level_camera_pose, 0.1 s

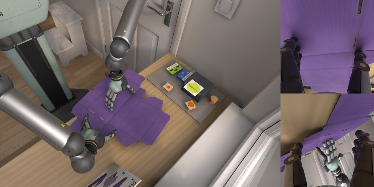R -148 786 342, 6 60 80, -91 -30 29, 126, tips 0 -72 146, 23 74 147, 0 74 147, -23 74 147. L -60 810 510, 11 98 -19, 78 4 63, 126, tips 0 79 144, 23 -76 146, 0 -74 147, -23 -74 147. Base. Camera 1608, 4 83 56, 100 -5 0
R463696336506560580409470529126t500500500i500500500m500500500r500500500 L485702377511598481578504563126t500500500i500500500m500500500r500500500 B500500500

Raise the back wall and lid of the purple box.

R463692337505559580408471527126t500495498 L484705378514598483579500561121t500494503i500508503
